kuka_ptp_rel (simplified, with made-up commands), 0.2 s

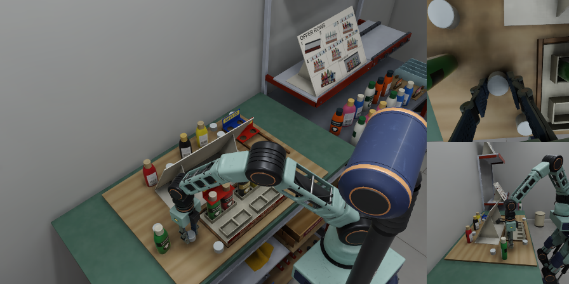R joints -49 42 -19 96 18 45 11, 461 302 44, 0 0 -100, 19 -98 0, 36. Torso joints 374. Base. Camera -199 662 1239, 57 -43 -70, -65 -76 -6

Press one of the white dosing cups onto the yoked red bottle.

PTP_REL {A1 -0.91, A2 -4.78, A3 -1.24, A4 3.74, A5 -0.98, A6 0.96, A7 1.28}
GRIP(0.4)
